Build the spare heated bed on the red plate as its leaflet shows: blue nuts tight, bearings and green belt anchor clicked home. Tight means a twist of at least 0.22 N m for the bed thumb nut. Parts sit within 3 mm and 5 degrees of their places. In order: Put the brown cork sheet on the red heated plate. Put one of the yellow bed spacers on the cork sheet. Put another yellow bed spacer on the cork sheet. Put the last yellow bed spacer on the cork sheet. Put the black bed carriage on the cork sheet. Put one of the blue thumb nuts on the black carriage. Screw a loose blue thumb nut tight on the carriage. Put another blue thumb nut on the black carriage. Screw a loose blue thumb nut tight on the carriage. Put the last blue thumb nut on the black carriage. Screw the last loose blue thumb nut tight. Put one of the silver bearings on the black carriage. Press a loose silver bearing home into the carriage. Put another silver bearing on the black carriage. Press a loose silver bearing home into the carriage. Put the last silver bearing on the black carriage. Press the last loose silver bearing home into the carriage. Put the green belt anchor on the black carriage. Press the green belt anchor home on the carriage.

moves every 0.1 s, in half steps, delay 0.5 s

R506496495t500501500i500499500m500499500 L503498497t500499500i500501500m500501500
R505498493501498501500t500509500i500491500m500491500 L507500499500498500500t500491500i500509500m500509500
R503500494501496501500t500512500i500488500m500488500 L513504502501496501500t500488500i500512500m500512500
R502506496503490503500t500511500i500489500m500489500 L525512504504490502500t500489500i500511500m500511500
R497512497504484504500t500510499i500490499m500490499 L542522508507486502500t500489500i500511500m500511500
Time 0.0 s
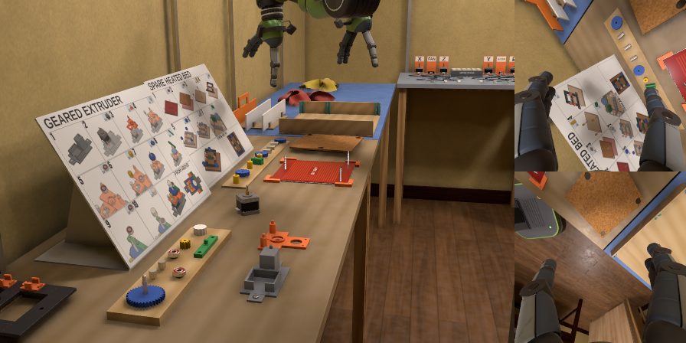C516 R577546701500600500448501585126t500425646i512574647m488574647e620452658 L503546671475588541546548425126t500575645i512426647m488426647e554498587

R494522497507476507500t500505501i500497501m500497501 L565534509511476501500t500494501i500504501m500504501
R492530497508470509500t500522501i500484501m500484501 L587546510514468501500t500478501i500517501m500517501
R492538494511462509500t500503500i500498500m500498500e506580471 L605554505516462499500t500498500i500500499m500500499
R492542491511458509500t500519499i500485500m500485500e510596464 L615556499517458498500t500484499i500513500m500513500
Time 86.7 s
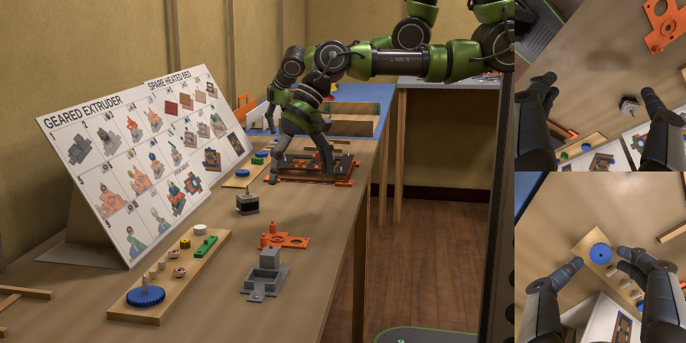C516 R517601704500600500562500422048t500467646i512532646m488532646e608526663 L521587543500600500413500450121t500570646i512431647m488431647e623525549

Rt500511500i500489500m500489500
Rt500504499i500497500m500497500
Rt500503500i500498500m500498500
Rt500501500i500499500m500499500
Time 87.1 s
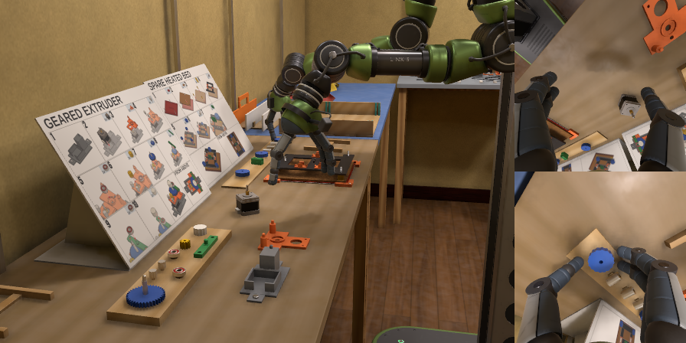C516 R517605704500600500562500422048t500467646i512532646m488532646e607525663 L521587543500600500413500450121t500570646i512431647m488431647e623525549

Rt500507499i500495499m500495499
Rt500511497i500491498m500492498
Rt500501500i500499500m500499500
Rt500504498i500496499m500496499
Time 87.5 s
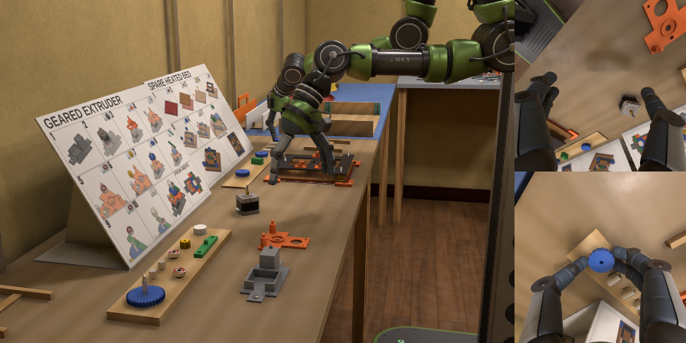C516 R517605704500600500562500422035t500474645i512526647m488526646e607525663 L521587543500600500413500450121t500570646i512431647m488431647e623525549

Rt500509497i500493498m500492498
Rt500513496i500490498m500490498
hold
Ri500491498
Rm500489497
hold
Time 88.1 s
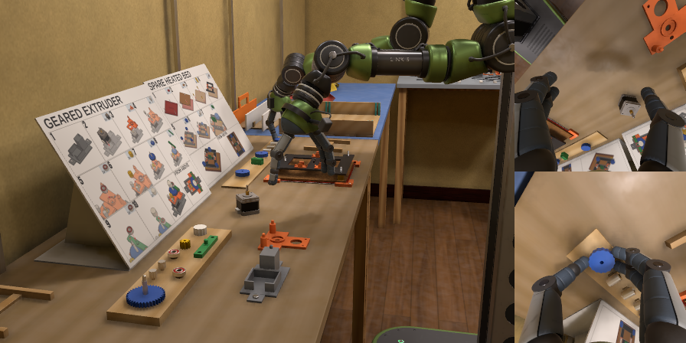C516 R517605704500600500562500422032t500476645i512524646m488525646e607525663 L521587543500600500413500450121t500570646i512431647m488431647e623525549

hold
R502482498
R502462498
R508438488500498500500
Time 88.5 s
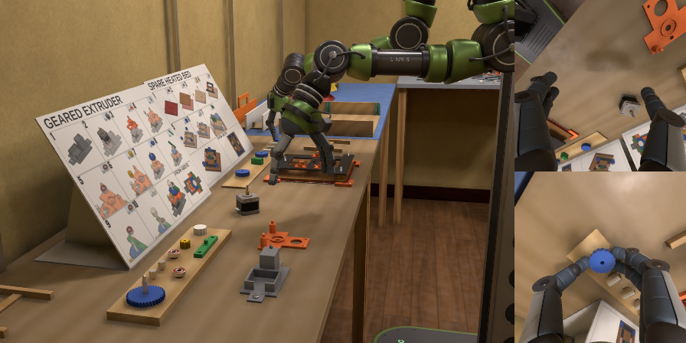C516 R517605704500600500562500422030t500478645i512524647m488525647e607525663 L521587543500600500413500450121t500570646i512431647m488431647e623525549

R517428474500494500500
R537440441500484498500
R556460407498476498500
R573482380498468498500
R583494366498466498500
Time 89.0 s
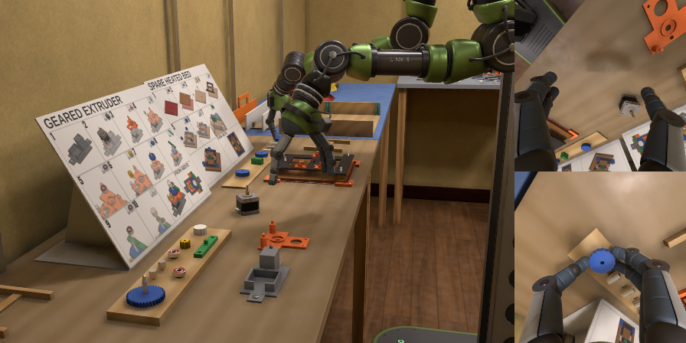C516 R517604704500600501562500422030t500478645i512524647m488525646e607526663 L521587543500600500413500450121t500570646i512431647m488431647e623525549

R587500360498464498500
R587502358498464498500
R587502356498462498500
R587502356496462498500
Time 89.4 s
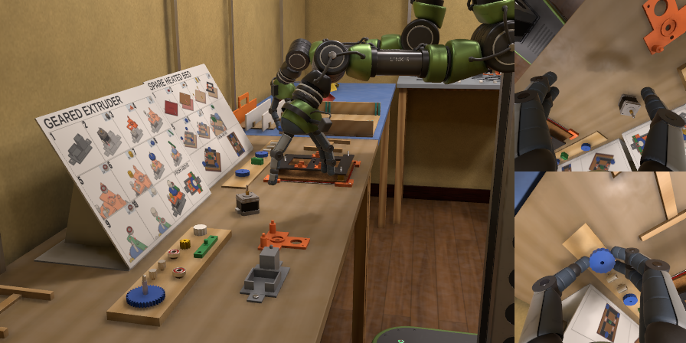C516 R521594697500600501567500426030t500478645i512524647m488525646e615527660 L521587543500600500413500450121t500570646i512431647m488431647e623525549

R589502356496462498500
R587502358496464498500
R583502366496466498500
R575502378496468498500
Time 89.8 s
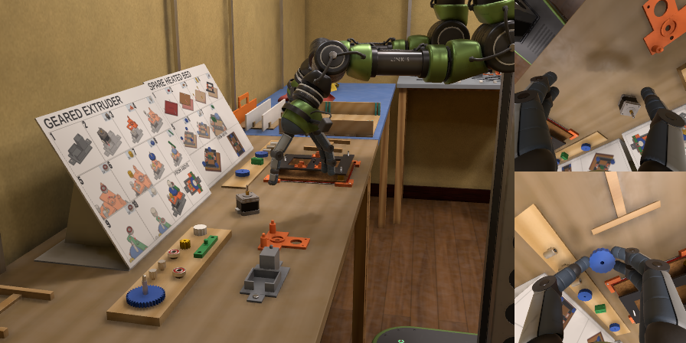C516 R534594676501600501580499440030t500478645i512524647m488525646e632528656 L522587543500600500413500450121t500570646i512431647m488431647e623525549

R562502401496474498500
R548502425498480498500
R529502453t500510497i500490497
hold
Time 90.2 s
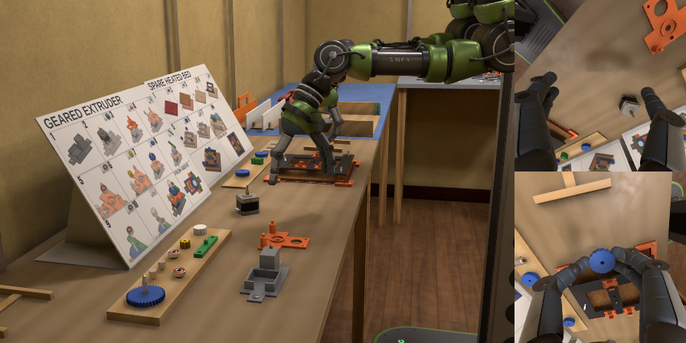C516 R547594654502600500590498457030t500478645i512524647m488525646e646526659 L521587543500600500413500450121t500570646i512431647m488431647e623525549

R506500490498498500500
hold
hold
hold
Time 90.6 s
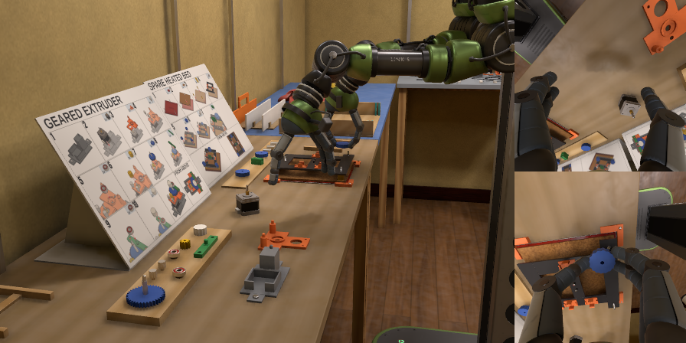C516 R557594637503600500596497471030t500478645i512524647m488525646e651525667 L522587543500600500413500450121t500570646i512431647m488431647e623525549

R502502502
R502502506
R504504510
R504504514
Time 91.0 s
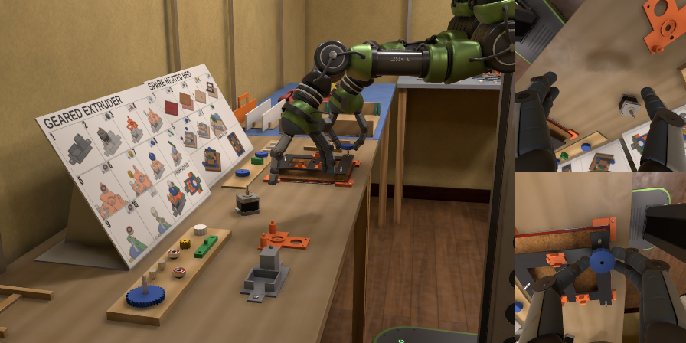C516 R559594634503600499596497474030t500477645i512523646m488525646e650524668 L521587543500600500413500450121t500570646i512431647m488431647e623525549

R506504514
R506504514
R506504514
R504504514
R504506514
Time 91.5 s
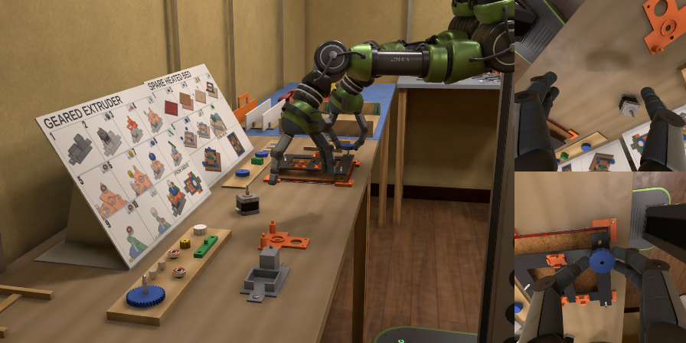C516 R559595635503600499596497474030t500477645i512523646m488525646e651524668 L521587543500600500413500450121t500570646i512431647m488431647e623525549

R504508512
R504510510
R504512506
R504514504
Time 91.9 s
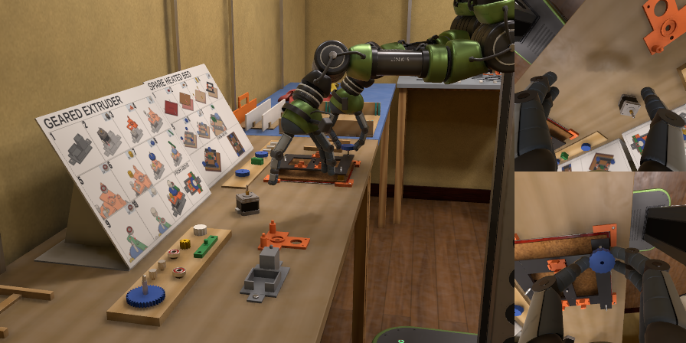C516 R560595637503600499596497474030t500477645i512523646m488525646e653524668 L521587543500600500413500450121t500570646i512431647m488431647e623525549

R502516500
R500512500
hold
hold
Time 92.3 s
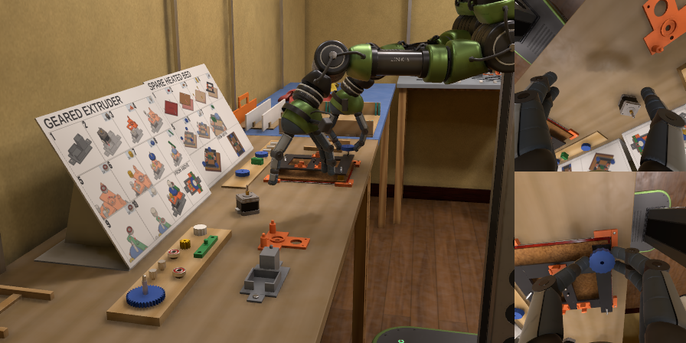C516 R560597639503600499596497474030t500478645i512523646m488525646e654524667 L521587543500600500413500450121t500570646i512431647m488431647e623525549

hold
Rt500507499i500493498m500492498
Rt500502499i500497499m500497499
Rt500499500i500501500m500501500
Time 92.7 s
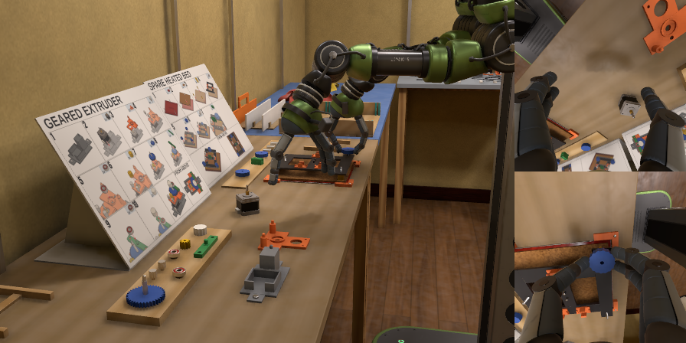C516 R560599639503600499596497474030t500477645i512523646m488525646e654524667 L521587543500600500413500450121t500570646i512431647m488431647e623525549

Rt500498500i500502500m500502500
Rt500497500i500503500m500503500
Rt500496500i500504500m500504500
R502500500t500487500i500512500m500512500
Rt500480500i500519500m500518500
Ri500516500m500515500
hold
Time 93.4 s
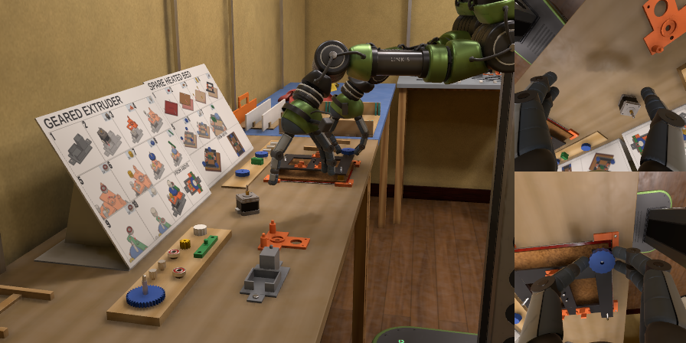C516 R560599639503600499596497474034t500475645i512525647m488527646e654524667 L522587543500600500413500450121t500570646i512431647m488431647e623525549

Rm500503500
hold
R504500498500500498500t500499501
R524496491498500492500
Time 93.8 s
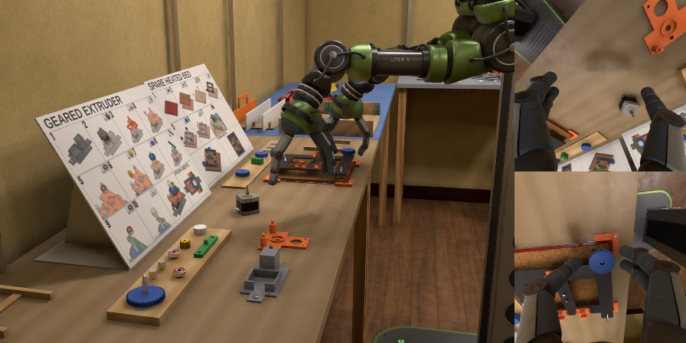C516 R560599639503600499596497474062t500460645i512539647m488540647e654524667 L521587543500600500413500450121t500570646i512431647m488431647e623525549

R548492487496500484500
R564492503496500484500
R572494522
R572498518
R572500502t500505500
